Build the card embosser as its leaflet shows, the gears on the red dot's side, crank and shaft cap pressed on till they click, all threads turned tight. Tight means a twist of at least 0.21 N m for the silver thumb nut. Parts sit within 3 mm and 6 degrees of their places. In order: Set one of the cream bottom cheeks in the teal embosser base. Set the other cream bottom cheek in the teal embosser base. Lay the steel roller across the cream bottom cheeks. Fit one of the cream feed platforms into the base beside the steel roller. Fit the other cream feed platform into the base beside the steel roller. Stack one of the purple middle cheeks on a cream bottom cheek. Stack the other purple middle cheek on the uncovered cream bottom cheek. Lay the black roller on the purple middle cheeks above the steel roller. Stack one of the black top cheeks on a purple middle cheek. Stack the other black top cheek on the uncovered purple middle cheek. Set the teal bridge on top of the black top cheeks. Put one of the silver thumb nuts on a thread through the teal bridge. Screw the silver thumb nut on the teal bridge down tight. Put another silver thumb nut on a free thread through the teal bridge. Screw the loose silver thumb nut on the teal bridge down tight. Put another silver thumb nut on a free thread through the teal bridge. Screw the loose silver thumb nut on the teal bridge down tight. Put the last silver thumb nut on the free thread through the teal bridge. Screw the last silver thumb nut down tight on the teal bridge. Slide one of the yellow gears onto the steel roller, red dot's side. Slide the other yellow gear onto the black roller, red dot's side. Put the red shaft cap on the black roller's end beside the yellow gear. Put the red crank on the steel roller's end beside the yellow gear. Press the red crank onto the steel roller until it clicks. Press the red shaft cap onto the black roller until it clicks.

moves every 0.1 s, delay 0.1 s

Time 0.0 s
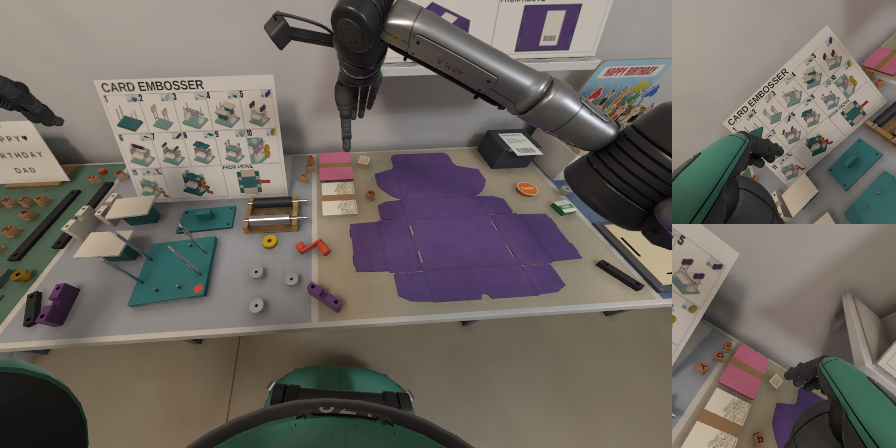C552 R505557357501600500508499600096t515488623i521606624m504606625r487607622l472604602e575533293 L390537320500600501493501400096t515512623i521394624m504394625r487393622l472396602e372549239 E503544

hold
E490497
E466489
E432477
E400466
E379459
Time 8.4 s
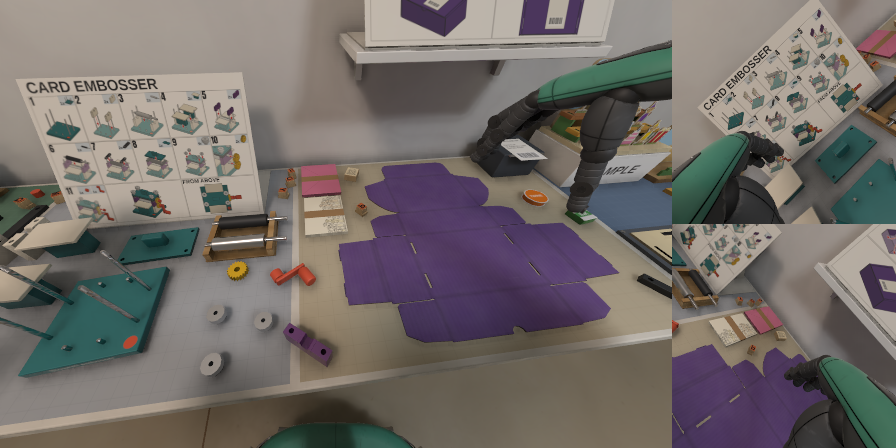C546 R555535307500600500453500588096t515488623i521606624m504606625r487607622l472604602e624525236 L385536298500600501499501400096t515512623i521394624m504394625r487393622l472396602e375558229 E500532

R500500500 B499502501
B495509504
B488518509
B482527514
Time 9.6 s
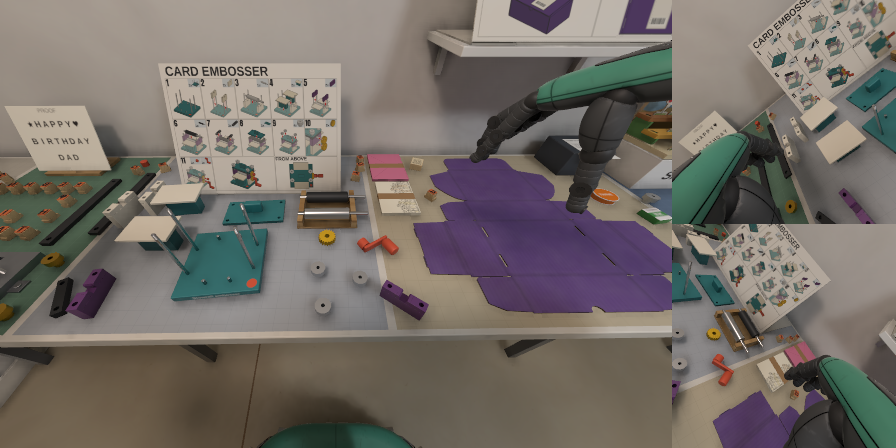C546 R555535307501600500453500588096t515488623i521606624m504606625r487607622l472604602e626525236 L385536298500600501499501400096t515512623i521394624m504394625r487393622l472396602e377558231 E500532

hold
hold
hold
hold
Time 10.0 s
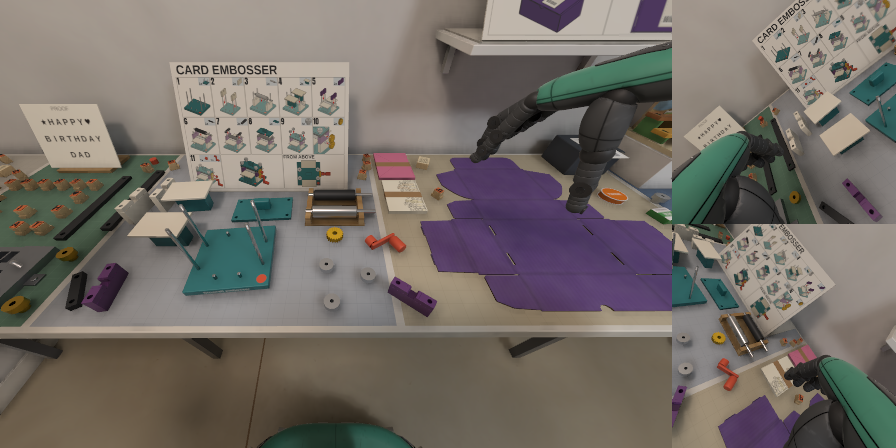C546 R555536307500600500453500588096t515488623i521606624m504606625r487607622l472604602e623525235 L385536298499600501499501400096t515512623i521394624m504394625r487393622l472396602e374558229 E500532

hold
hold
hold
hold
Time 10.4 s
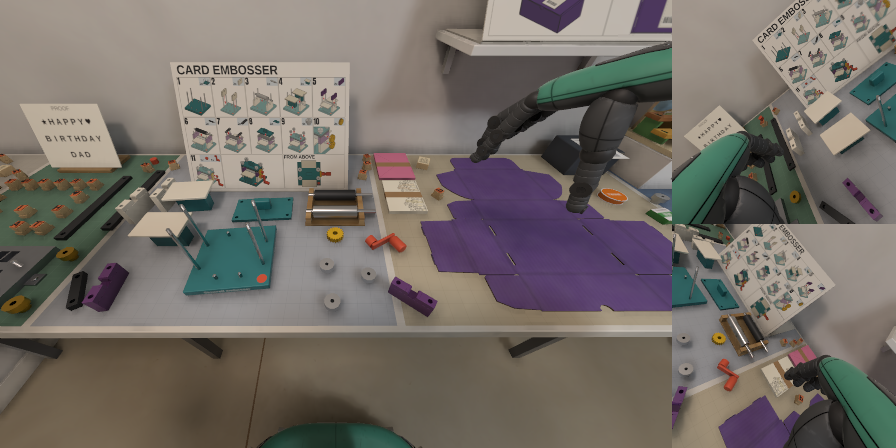C546 R555536307500600500453500588096t515488623i521606624m504606625r487607622l472604602e624525236 L385536298499600501499501400096t515512623i521394624m504394625r487393622l472396602e375558229 E500532

hold
Li501500500r500508501l500501501
Li502500500m501500500r500538496l502520507
Lm502500500r502563471l505552498
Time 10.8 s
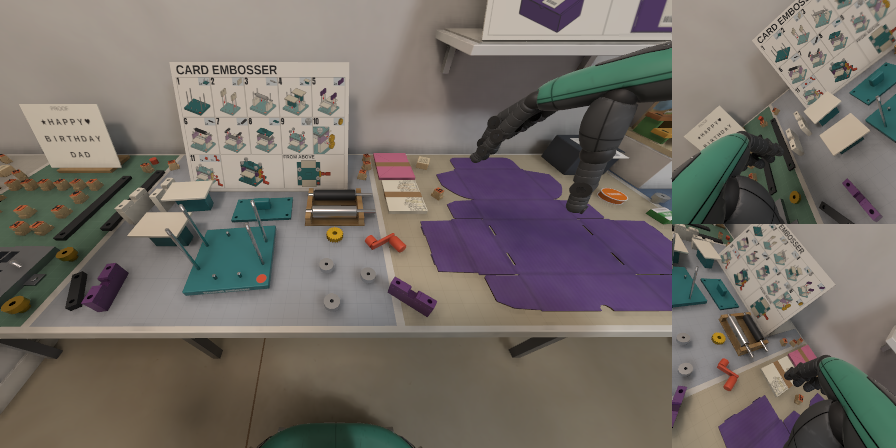C546 R555536307500600500453500588096t515488623i521606624m504606625r487607622l472604602e624525236 L385536298499600501499501400096t515512623i522395624m504394625r487398622l472397603e375558229 E500532

Li502500500r502554450l507563471
Lr502527451l505542452
Lr501505472l502513461
Ll500500482
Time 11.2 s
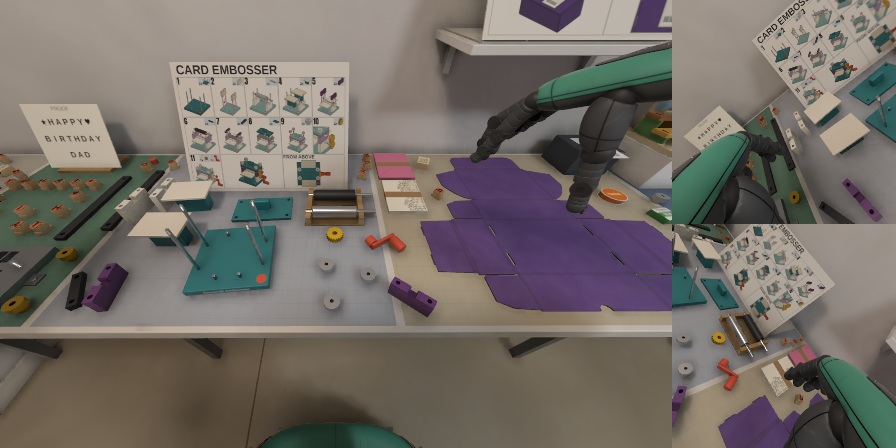C546 R555536307500600500453500588096t515488623i521606624m504606625r487607622l472604602e624525236 L385536298499600501499501400096t515512623i524395624m506394625r489460572l479463570e375558229 E500532

hold
L499503504501496499500t500495501i500509501m500506500r500500499l501500498
L498508511502490498500t500489501i500514501m500511500e499500492
L497513517502484497500t500489501i500514500m500512500e497497486
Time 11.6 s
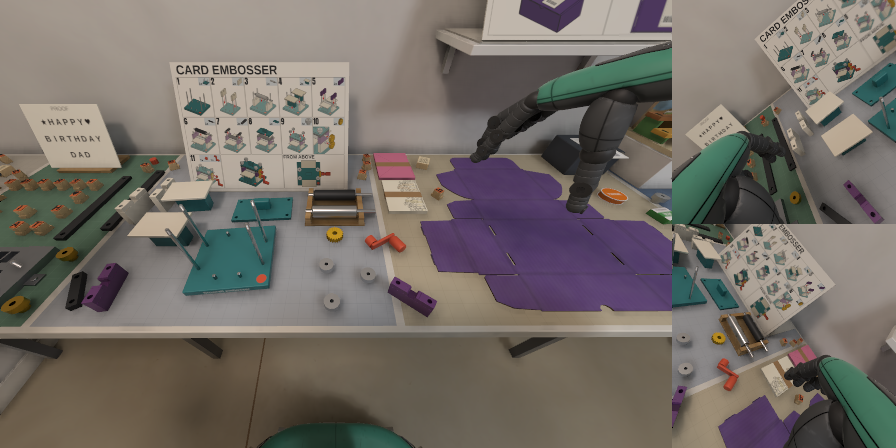C546 R555536307500600500453500588096t515488623i521606624m504606625r487607622l472604602e624525236 L385537299500600502503502400096t515509624i524400625m506397625r490460567l479461560e375558229 E500532

L496514519503482497500t500487500i500511500m500512500e497494485
L496515520504481497500t500488500i500512500m500512500e499497490
L496515519504481497500t500487500i500513500m500512500
L497516520503481496500t500487500i500512500m501512500
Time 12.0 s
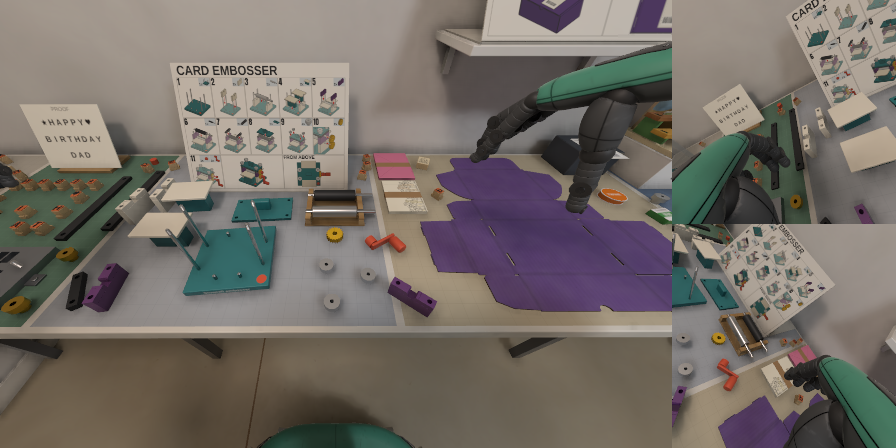C546 R555536307500600500453500588096t515488623i521606624m504606625r487607622l472604602e624525236 L383543308504600506528505404064t515494624i524417625m506413625r490460566l479461560e374557224 E500532

L497515520503481496500t500489500i500512500m501512500
L496515520504481497500t500490500i500505500m500512500
L496515519504481497500t500492500i500504500m500505500
L497515519504481497500t500498500i500502500m500505500
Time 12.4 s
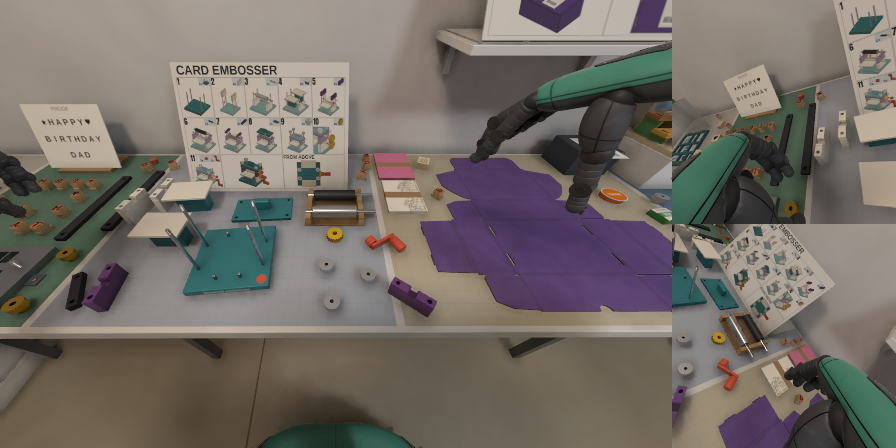C546 R555536307500600500453500588096t515488623i521606624m504606625r487607622l472604602e624525236 L382549316507599513553507416037t515480624i524429625m506428625r490460566l479461560e373556224 E500532

L497515520503481497500t500497500m500502500
L497515520503481496500t500496499i500503499m500504499r500500499
L497514520504481496500t501484496i499508498m499508497r500500498l500500498
L497514520504481496500t500498500i500501500m500502500r500499500l500500499
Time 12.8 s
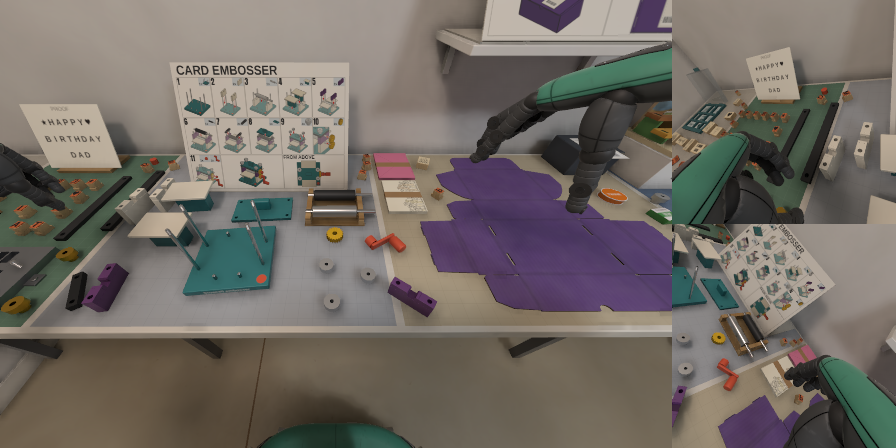C546 R555536307500600500453500588096t515488623i521606624m504606625r487607622l472604602e624525236 L381555324508598518572507431031t515477624i524431625m506431625r490460566l479461560e372551226 E500532

L498514520504481497500t500503501i500497501m500498501r500500501e494468511
L497514518503482497500l500500501e496471512
L496512515503484497500e501493516
L497510514503487497500m500499500e505514519
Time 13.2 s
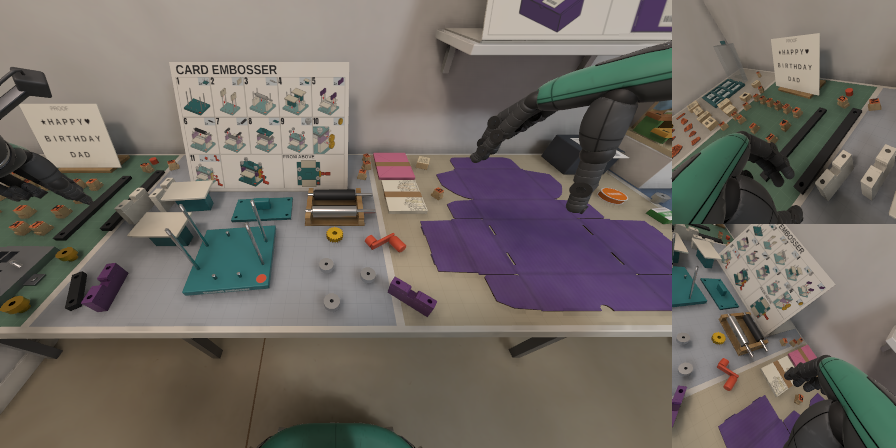C546 R555536307500600500453500588096t515488623i521606624m504606625r487607622l472604602e624525236 L380562333507596525589505455029t515475624i524431625m506432625r490460566l479461559e370540230 E500532

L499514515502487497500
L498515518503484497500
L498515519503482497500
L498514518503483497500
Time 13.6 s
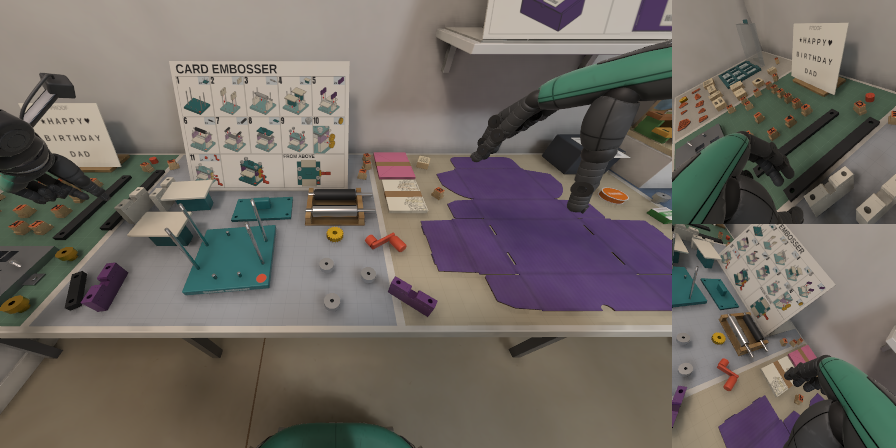C546 R555535307500600500453500588096t515488623i521606624m504606625r487607622l472604602e624525236 L379566340506595531597502475030t515475624i524431625m506431625r490460566l479461560e374548240 E500532

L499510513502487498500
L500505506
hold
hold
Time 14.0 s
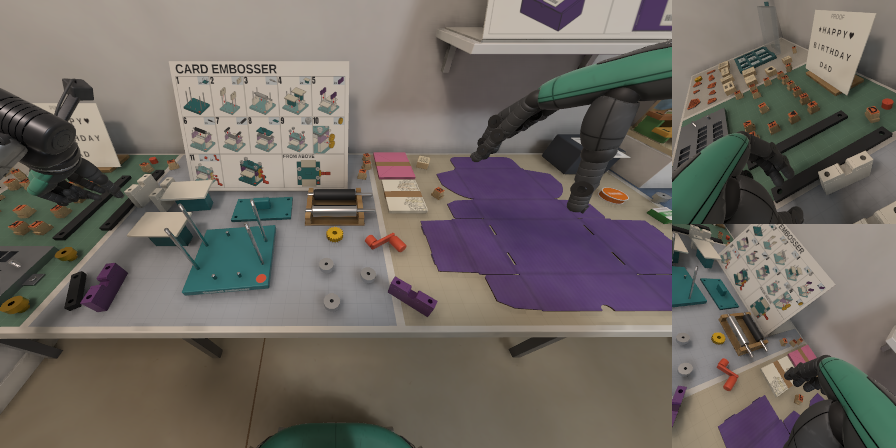C546 R555535307500600500453500588096t515488623i521606624m504606625r487607622l472604602e624525236 L378570345504594534599500490030t515475624i524431625m506431625r490460566l479461560e379554248 E500532

hold
hold
L499500508
L498500518
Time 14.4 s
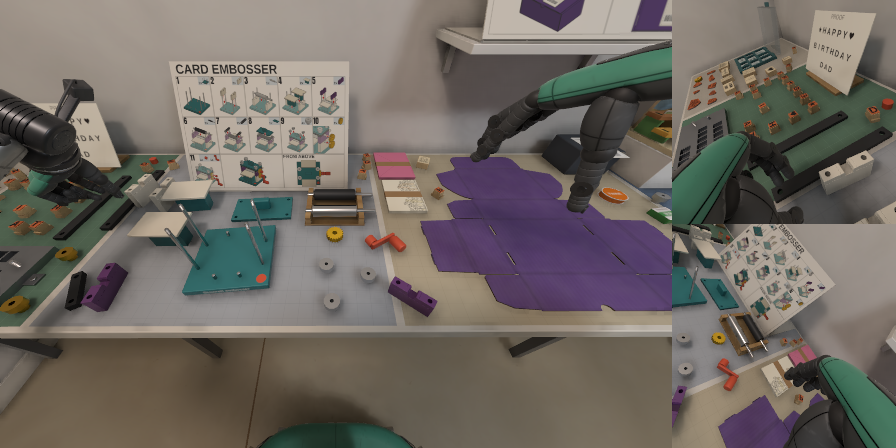C546 R555535307500600500453500588096t515488623i521606624m504606625r487607622l472604602e624525236 L378570345504594534599500490030t515475624i524431625m506431625r490460566l479461560e379554248 E500532

L498500526
L497500529
L497499526501501500500
L498499520
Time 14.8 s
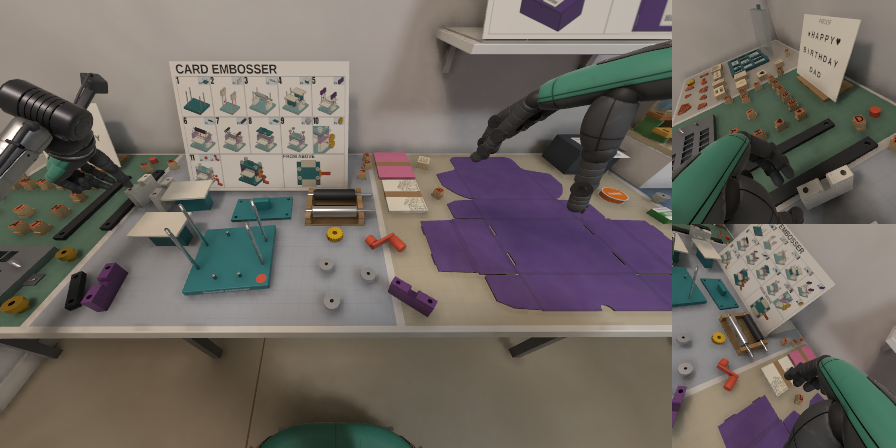C546 R555535307500600500453500588096t515488623i521606624m504606625r487607622l472604602e624525236 L377570355504594533599500490030t515475624i524431625m506431625r490460566l479461560e384556257 E500532

L499499510
hold
L500499500
hold
L500501500
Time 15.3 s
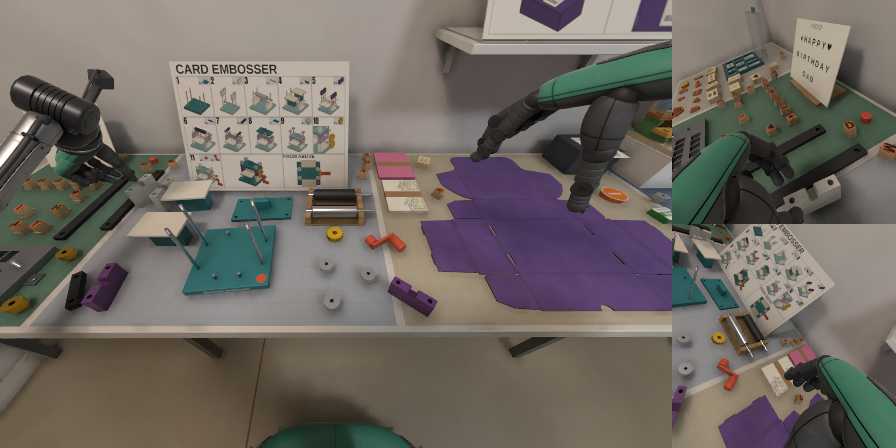C546 R555535307500600500453500588096t515488623i521606624m504606625r487607622l472604602e624525236 L377570359504594534599500489030t515475624i524431625m506431625r490460566l479461560e386556261 E500532

L500509502
L500518503
L500523503
L500522503
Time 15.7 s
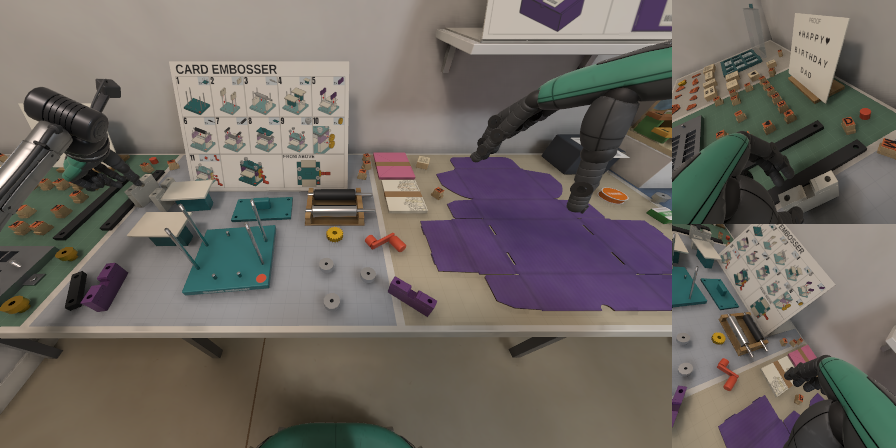C546 R555535307500600500453500588096t515488623i521606624m504606625r487607622l472604602e624525236 L377575360504594534599500489030t515475624i524431625m506431625r490460566l479461560e387557261 E500532

L500514502
hold
hold
hold
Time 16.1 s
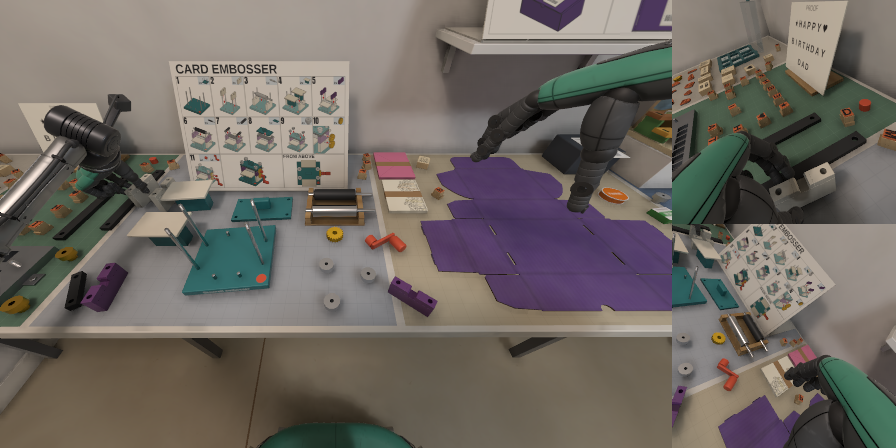C546 R555535307500600500453500588096t515488623i521606624m504606625r487607622l472604602e624525236 L377580361504594534599500489030t515475624i524431625m506431625r490460566l479461560e387559260 E500532

hold
hold
L499499499
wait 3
Lt500495500i500505500m500505500
hold
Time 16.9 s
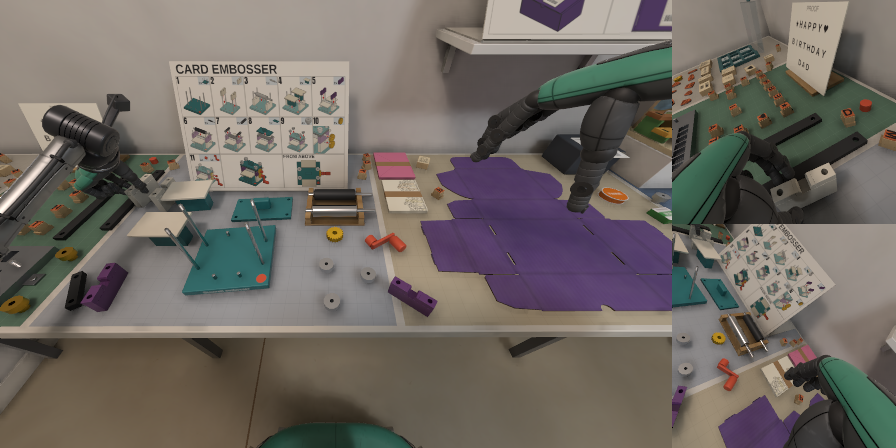C546 R555535307500600500453500588096t515488623i521606624m504606625r487607622l472604602e624525236 L376579361504594534599500489030t515475624i524431625m506431625r490460566l479461560e387559260 E500532

Lt500495500i500506500m500505500
Lt500496500i500506500m500505500
Lt500496500i500506500m500505500
Lt500496500i500506500m500505500
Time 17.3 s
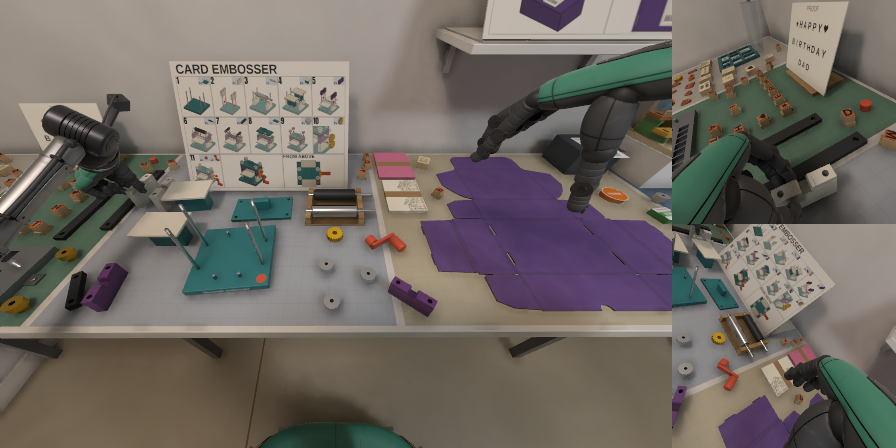C546 R555535307500600500453500588096t515488623i521606624m504606625r487607622l472604602e624525236 L376579361504594534599500489016t515469624i524438626m506438625r490460566l479461560e387559260 E500532

Lt500501500i500506500m500505500
Lt500490497i499505498m500504498r500500499l500500499
Lt502479493i498509496m499508496r500500497l501500497
Lt503470488i497511495m499510494
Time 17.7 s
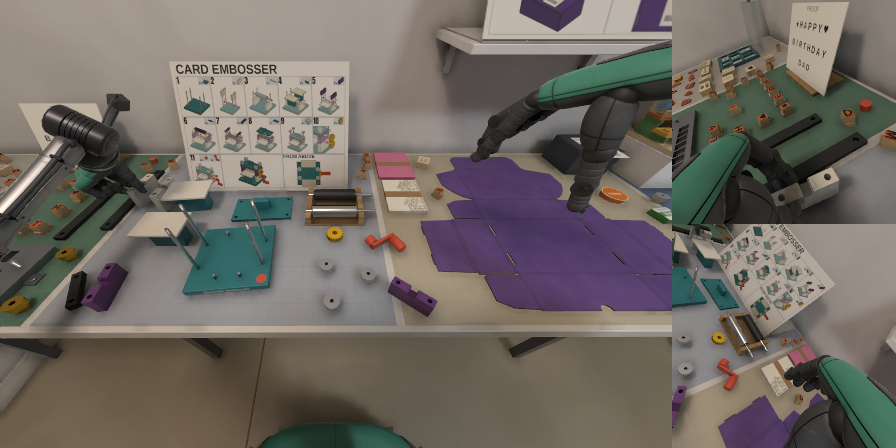C546 R555535307500600500453500588096t515488623i521606624m504606625r487607622l472604602e624525236 L376579361504594534599500489013t515470625i524442626m506441626r490460566l478461559e387559260 E500532

Li498512495m499511494r500500497l501499497
Li498515495m500513494r500500497l501499497
Li498515494r500500497
Lr500500497l500500498
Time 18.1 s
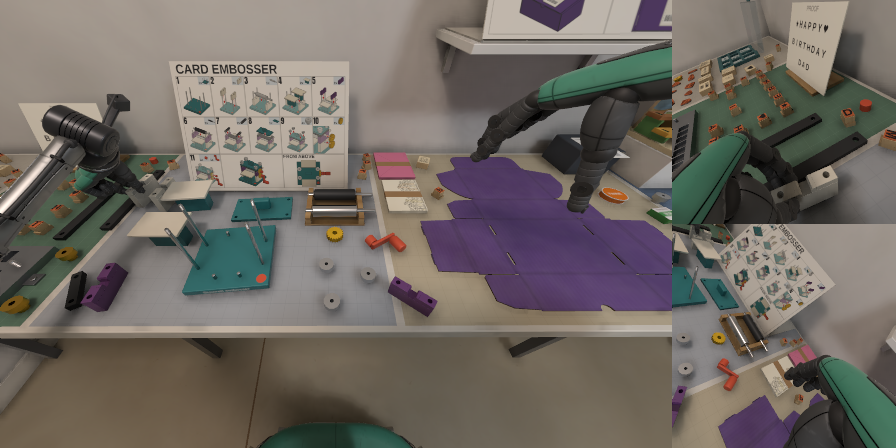C546 R555535307500600500453500588096t515488623i521606624m504606625r487607622l472604602e624525236 L376579361504594534599500489010t515466624i524441626m507441625r490460562l479460555e387559260 E500532

Lr500500497l500500498
L500491500e498494501
L501477500500501501500r500499497l500499498
L502466499500506500500
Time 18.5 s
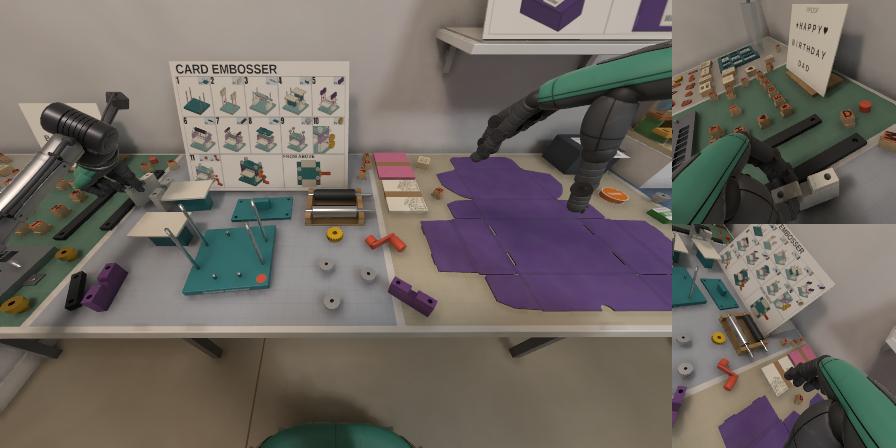C546 R555535307500600500453500588096t515488623i521606624m504606625r487607622l472604602e624525236 L376577361504594534599500489010t515466624i524442625m507441625r490460559l479460553e387558260 E500532

L505465498500512500500
L506470497500517500500
L508476497500520500500t504473489m498514493r500499499l500499499
L510480497501520499500
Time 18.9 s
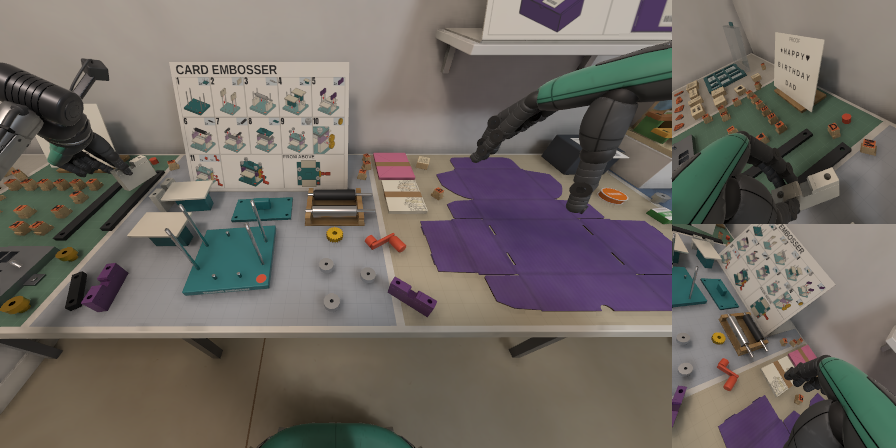C546 R555536307500600500453500588096t515488623i521606624m504606625r487607622l472604602e624525236 L379564360509594533596500471010t515466624i524442625m507441625r490459557l478459552e385554260 E500532

L512482496501520499500
L514483495500520499500r499498499
L515484495500521499500
L516486495500520500500e493493491
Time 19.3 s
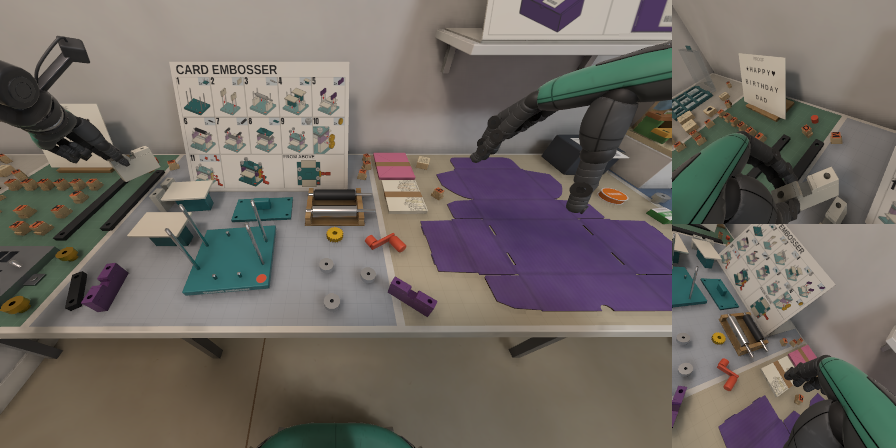C546 R555536307500600500453500588096t515488623i521606624m504606625r487607622l472604602e624525236 L384557358519594528583500445010t515466624i524442626m507441625r490458556l478458551e381552256 E500532

L518487495500520500500
L519487494500520499500
L520489494500520499500
L521490494501520499500
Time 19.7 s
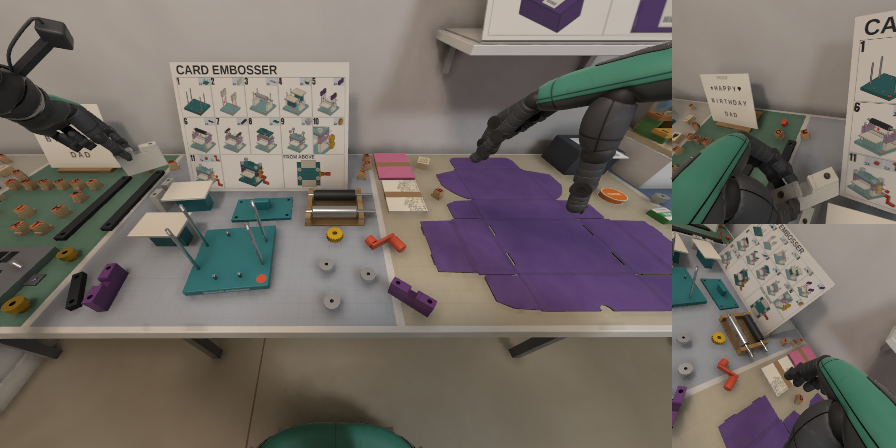C546 R555536307500600500453500588096t515488623i521606624m504606625r487607622l472604602e624525236 L392552356527594522564500423010t515466624i524442626m507441625r490457556l478458551e379550253 E500532

L522490493500520499500
L523490493500520499500
L524490493500521500500
L524491493500521500500
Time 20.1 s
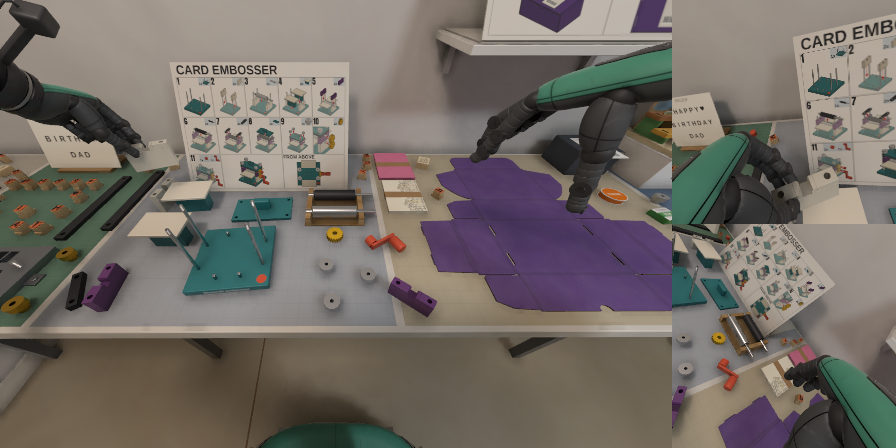C546 R555536307500600500453500588096t515488623i521606624m504606625r487607622l472604602e624525236 L402549353532594513539500408010t515466624i524442626m507441625r490457556l478458551e379549253 E500532

L524492493500520499500
L524493493500520499500
L524492493500520499500
L524492492500520499500
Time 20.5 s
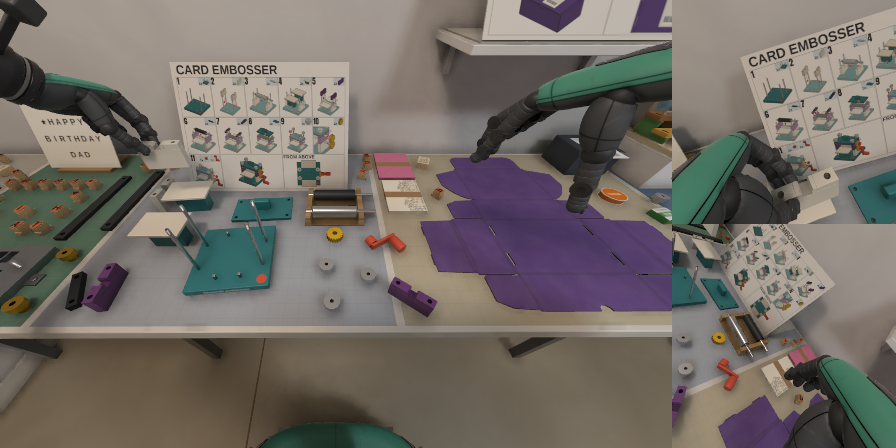C546 R555536307500600500453500588096t515488623i521606624m504606625r487607622l472604602e624525236 L412545349534594503511500401010t515466624i524442626m507441625r490457556l478458551e380550256 E500532

L524493492500520500500
L525494492500520500500
L525494492500520499500
L524494491500520499500
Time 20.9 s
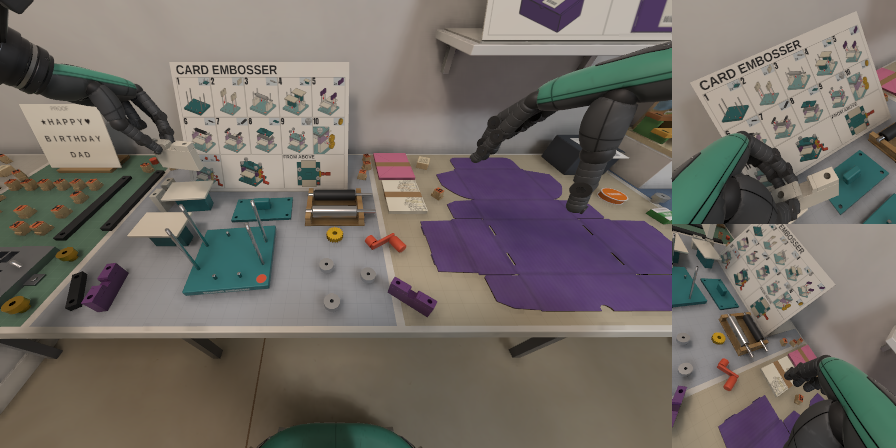C546 R555536307500600500453500588096t515488623i521606624m504606625r487607622l472604602e624525236 L422543345534594493482500402010t515466624i524442626m507441625r490457556l478458551e383550260 E500532

L524495491500520500500
L524496491500520500500
L524496491500520499500
L523496491500520499500
